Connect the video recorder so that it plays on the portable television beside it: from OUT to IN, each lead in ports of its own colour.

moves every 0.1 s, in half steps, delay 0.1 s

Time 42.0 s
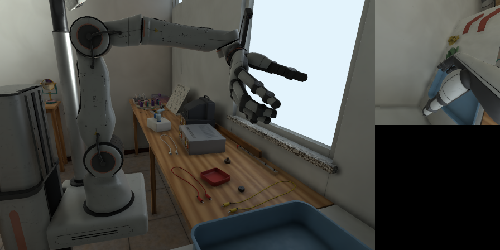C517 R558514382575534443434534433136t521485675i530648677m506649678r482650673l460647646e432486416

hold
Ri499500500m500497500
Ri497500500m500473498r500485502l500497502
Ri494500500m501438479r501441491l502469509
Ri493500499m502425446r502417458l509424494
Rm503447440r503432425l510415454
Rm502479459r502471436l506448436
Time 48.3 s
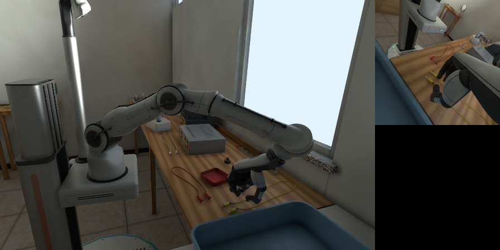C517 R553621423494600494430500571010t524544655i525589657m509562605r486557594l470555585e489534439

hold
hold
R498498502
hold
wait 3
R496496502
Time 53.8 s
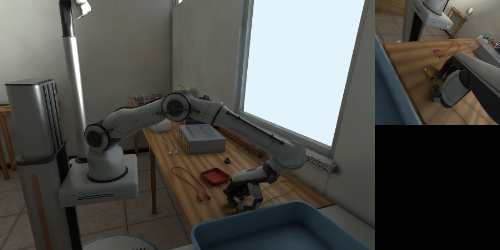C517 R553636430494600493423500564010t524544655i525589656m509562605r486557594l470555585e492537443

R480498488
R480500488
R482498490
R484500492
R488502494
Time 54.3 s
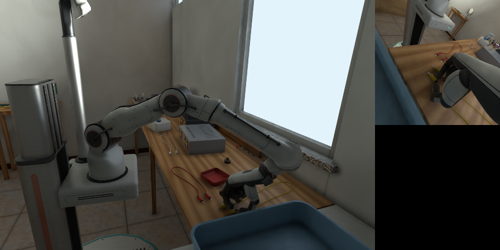C517 R548636427494600493423500564010t524544655i525589656m509562605r486557594l470555585e489533441

R492502496
R494502498
R496502500
hold
hold
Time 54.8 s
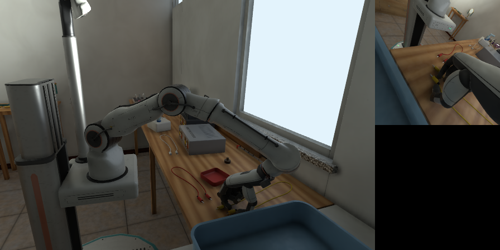C517 R547637426494600493423500564010t524544655i525589656m509562605r486557594l470555585e489533441

hold
hold
R498500500
R498504500
R498508500500498498500
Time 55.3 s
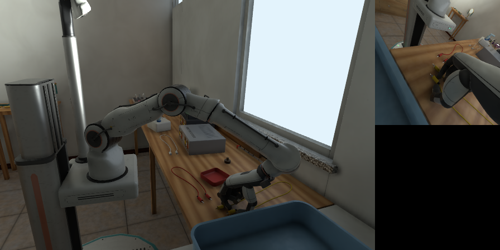C517 R547637426494600493423500564010t524544655i525589656m509562605r486557594l470555585e489533441

R498498500500500500500i500500501
R498498500500500500500
hold
hold
hold
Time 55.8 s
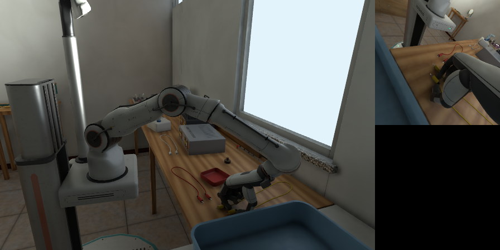C517 R547637426494600494423499564010t524544655i525589657m509562605r486557594l470555585e489533441

hold
Rt500501500i500498500
Rt500505500i500495500
hold
Rt500504500i501495500
Rt500502500i501495500
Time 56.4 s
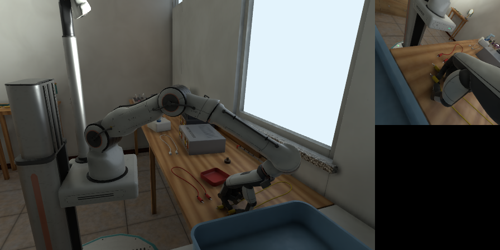C517 R547637426494600494423499564003t524549655i525585657m509562605r486557594l470555585e489533441

Rt500502500i501495500
Rt500503500i500495500
Rt500500499i500499499
Rt501506496i501493496m500500498r500501498l500501498
Rt501513494i502487493m500499495r500500496l501500496
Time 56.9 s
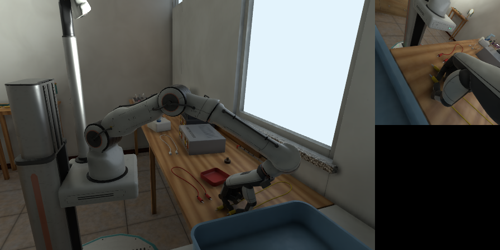C517 R547637426494600494423500564000t524551654i526580656m509562605r486557593l470555584e489533441

Rt501511496i502489495r500500496l501500496
R498500502t501506498i501494498m500500495r500500496l501501496
Rt501506498m500500495r500500496l501501496
R498502500i501493497m500500496r500500496
Rt501509497i502491496m500500496r499501496l500501497
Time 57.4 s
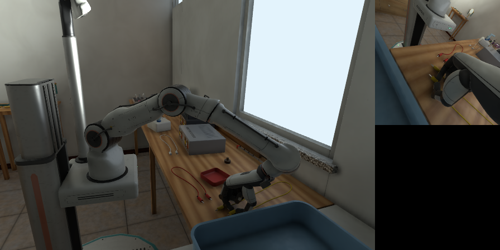C517 R547637426494600494423500564000t524552654i526579656m509561597r487557586l471556578e489533441

Rt501511496i502489495m500500496r499501496l500501497
Rt501512495i502488494m500500496r500501496l500501497
Rt502514494i502486493m500501496r500501497l500501497
Rt502515493i503485492
Rm500502498r499502498l500501498
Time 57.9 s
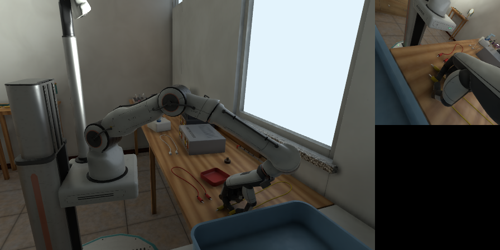C517 R547637426494600494423500564000t524553654i526578656m509562590r486558581l469558573e489533441

Ri503485492
Rt502515493m500501499r499502499l500501499
hold
hold
R496476500500498496500
R496450502500498494500
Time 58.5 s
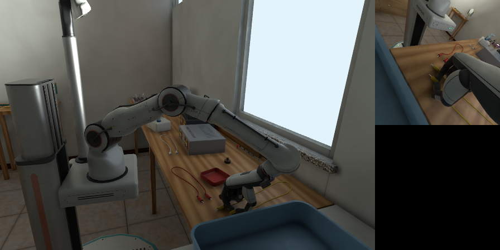C517 R547636426495600493423500563000t524553654i526578656m509564589r485560580l469560572e488532441

R496418502500500490500
R494400504498500488500t502512495i502488494m500500499r500501499
R494388504498498488500t502509496i502491495
R494388506498498488500t502511495i502489494
R494388504498498486500t502513494i503487493
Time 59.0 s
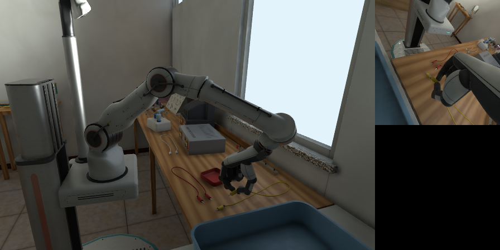C517 R547609427507599492422511562000t524552654i526578657m509564588r486561579l469560572e476515445

R494390504498498484500t502515493i503486492m500500501
R494390504496498484500t502516492i503484491
R492388506496498484500
R492390508496498482500
R492388508496498480500
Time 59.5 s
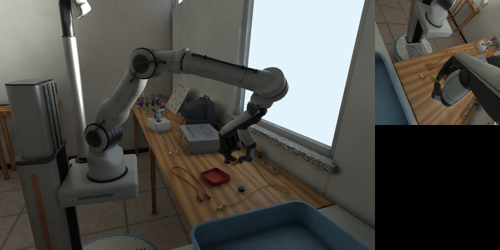C517 R546579428524596489424526560000t524553654i526578656m509564589r486561579l469560572e461501450

R490392508496496480500t503515493i503486492
R490392508494496480500t503516492i503484491
R490392510494496480500
R488392512494496480500t502512495i502488494m500500499
R488392514494496478500t502513494i502487493
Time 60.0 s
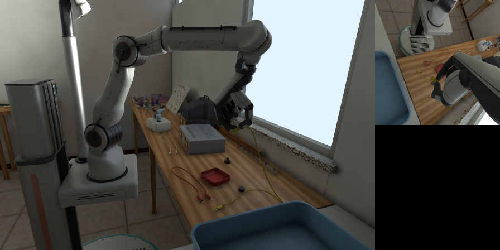C517 R545549430543589485429543555000t524553654i527578657m509564589r486561579l469560572e446492455

R486394516494496478500t502511495i502489494
R484394516494494478500t502513494i502487493
R484394516494494478500t502515493i503485492
R484392518494494476500t503517492i503484491m500500501
R484396518492494476500
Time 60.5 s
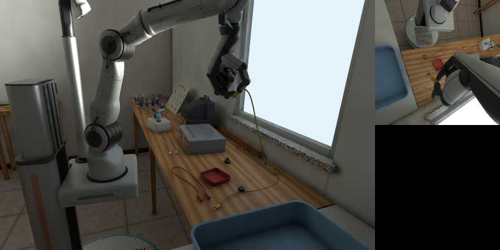C517 R542520435561577483437561549000t524553654i526578657m509564588r486561579l469560572e434488459

R484394520492494476500
R484398524494494476500
R482400526494492476500
R478402530492490476500
R473406542492488476500
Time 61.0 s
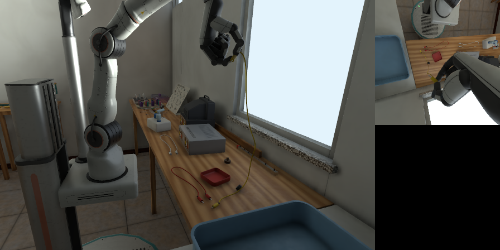C517 R538491442578560483449577539000t524553654i526578657m509564589r486561579l469560572e426487462

R469412552494486476500
R465424563494484480500
R459434573494480482500
R455450583496478486500
R453466587498476490500
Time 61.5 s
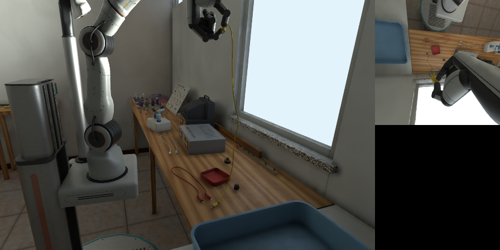C517 R529471461589545493458587527000t524553654i526578657m509564589r486561579l469560572e415486465

R457482591496472494500
R457494595496470496500
R457508595496468500500
R459518593496468504500
R461528593496468506500
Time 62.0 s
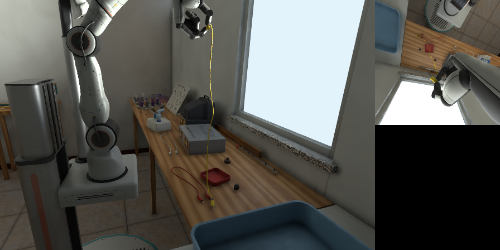C517 R517470487589542515456589511000t524553654i526578657m509564589r486561579l469560572e405486463

R463536593494468506500
R465542588494468506500
R467546586492468508500
R469550586492468508500
R471554586490468508500
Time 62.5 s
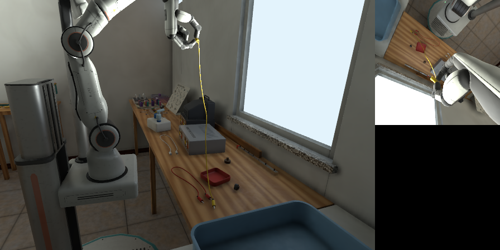C517 R507482513580549536451587491000t524553654i526578657m509564589r486561579l469560572e402487458

R471554584490470508500
R471556582488470508500
R469560582488470506500
R471562582488472506500
R471562580488474504500
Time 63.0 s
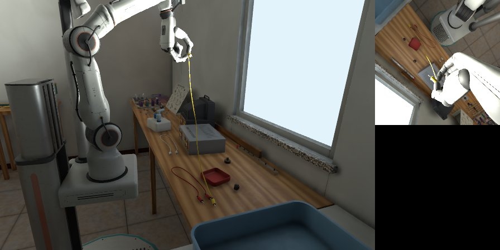C517 R499498537566558549452582468000t524553654i526578657m509564589r486561579l469560572e407486458

R473564578486474504500
R471566576486474504500
R471570576486474502500
R471572574486476502500
R471572572486476502500
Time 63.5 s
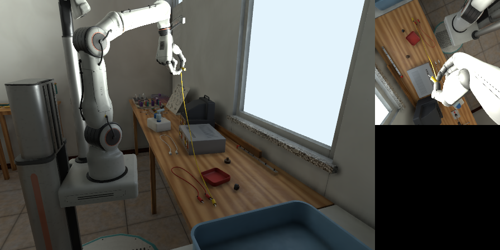C517 R490517559553566553460575447000t524553654i526578657m509564589r486561579l469560572e414486464

R473574570486476500500
R473576566486478500500
R473580564486480500500
R471584564486480498500
R473582560486480498500
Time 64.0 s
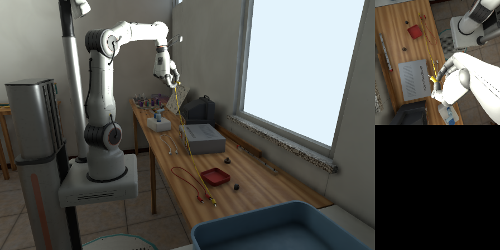C517 R482538578543574552473566429000t524553654i526578657m509564589r486561579l469560572e419487477

R473584558486480498500
R473586558488480496500
R473588556488480496500
R475588554488480496500
R477592552488482496500
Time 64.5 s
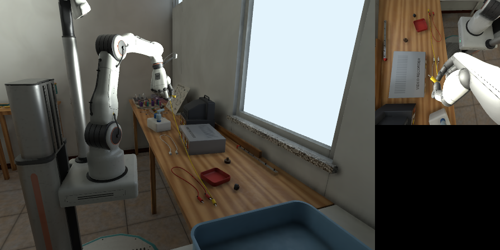C517 R474562594537579549489556418000t524553654i526578657m509564589r486561579l469560572e422491492

R481594548488482496500
R483594544490484496500
R487598542490484496500
R489602538490484496500
R490604532490486496500
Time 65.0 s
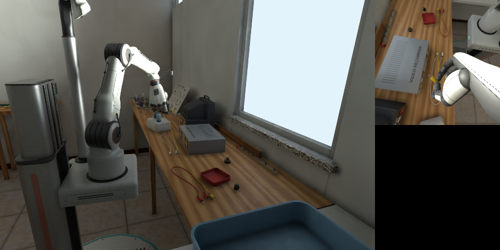C517 R469589607533583545505546411000t524553654i526578657m509564589r486561579l469560572e423498510

R494602526490486496500
R496604524490486498500
R498604524490488498500
R498596522492490496500
R500588518494490498500
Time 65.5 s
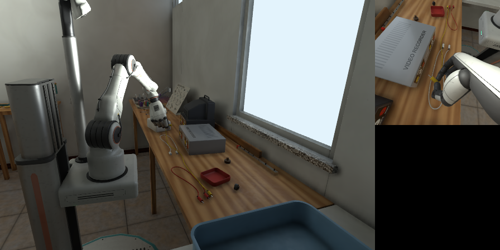C517 R467617614531587539516536408000t524553654i526578657m509564589r486561579l469560572e423511526

R500564512498490498500
R502544506
R500522502500496500500
R502510500t503515493i503485492
Rt502510496i502489495m500501499r500501499
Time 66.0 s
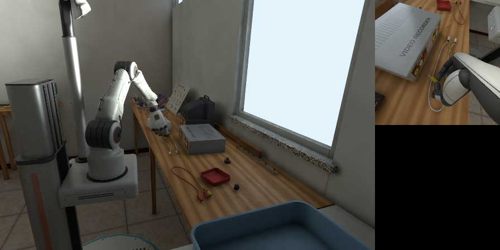C517 R467628617530587539522534408000t524553654i526578657m509564589r486561579l469560572e423516531

Rt501507497i501492496
Rt501508497
hold
Rm500499501
hold
R500498496
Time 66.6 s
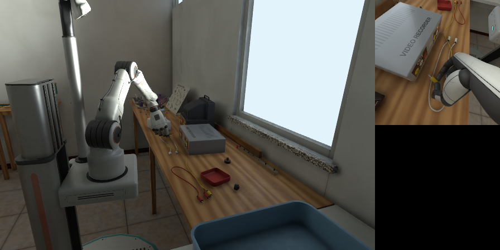C517 R467628617530587539522534408000t524552655i526578657m509564589r486561579l469560572e424516531

hold
hold
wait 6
R500484496
R498472494498498500500t501507497i501493497
R498482496486494502500t501506497i501494497
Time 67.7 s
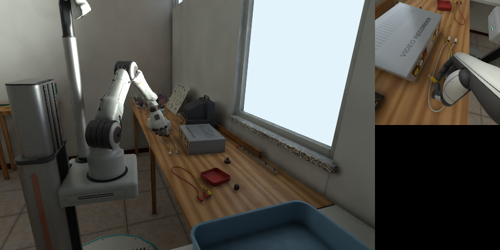C517 R467627616530587539522534409000t524552655i526578657m509564589r486561579l469560572e423514529

R496504498474490504500
R498518500468490508500t501507497i501493496
R498518500470492510500
R500518500472496510500t502508497i502492496
R498518500474498512500t502509496i502491495
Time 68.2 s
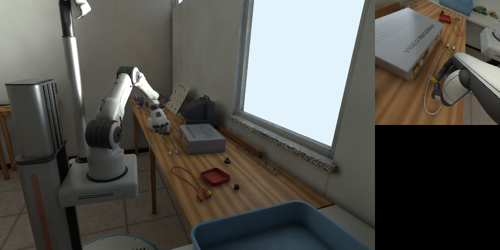C517 R466629615520596519527513405000t524552655i526578658m509564589r486561579l469560572e425527539

R498520500480500514500
R500520498484500514500
R502518498488500510500
R502518498492502506500
R500514498
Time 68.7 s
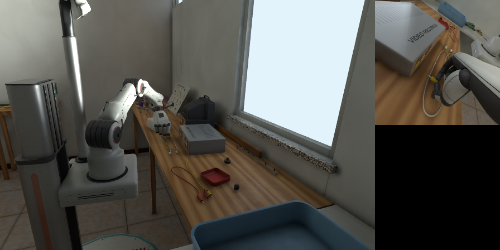C517 R465634614509600503527501404000t524552655i526578657m509564589r486561579l469560572e429541546

R500508498t501508497i501492496
Rt501506498i501494497
Rt501504498i501495497m500500501r500500501l501499501
Rm500500502r500499502l501499502
hold
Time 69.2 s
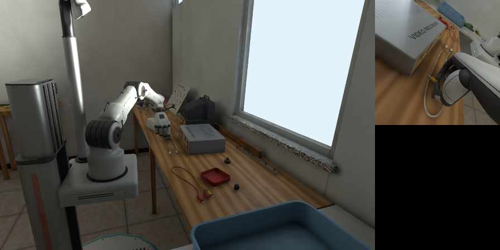C517 R465635614509600503526500404000t524552655i526579658m509564590r486561580l469559572e429542546

Ri501495498m500499502r500499502
hold
R500502498500498500500
R498506498
R498508498
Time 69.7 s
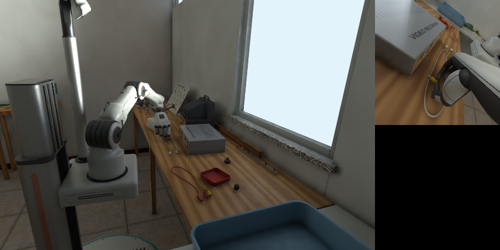C517 R465636615509600503527500404000t524552655i526579658m509563592r486560582l469559574e429542546

R498508498
R500498498t501505498i501494497l501500501
Rt501506498m500501499r499501499l501500500
Rt500506498m500501498r499501498l500500499
hold
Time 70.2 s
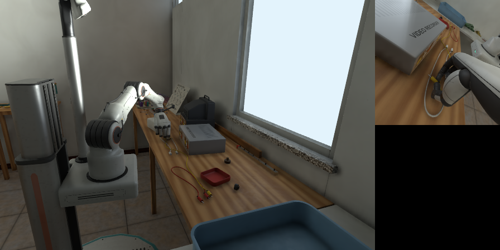C517 R465636615509600503527500404000t525552655i526579657m509563591r486560582l469559574e429542546

Rr500501498l500501499
hold
Rm500500499l500500499
Rt500504498i500496497m500500501r500499501l501499501
Rt500499499i499503498m500499508r500498506l501499502
Rt500494500i499509499r500497511l502496508
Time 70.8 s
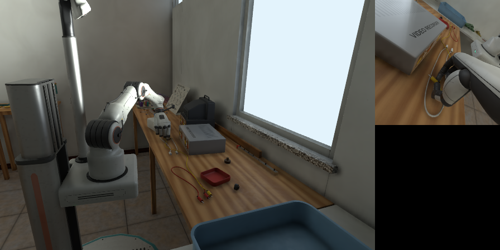C517 R465636615509600503527500404000t524552654i526580657m509563592r486560582l469559574e429542546

Rt500492501i499509500m500499512r500498506l501498506
Rt500493501i499507501r500500503l500499504
Rt500497500m500499505r500500503l500500502
Rm499500503l500500502
Ri500499500r500500503l501500502
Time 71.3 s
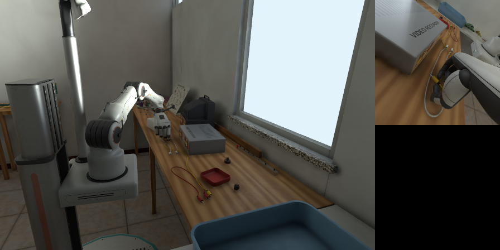C517 R465637615509600502527500404010t524544654i525590657m509561604r486558591l469556581e429542546

Rr500499502l501500502
Rr500499502l501500502
R502498498500510500500l500500502
R504498500500524502500
R508500502500532502500
R512502504500532500500
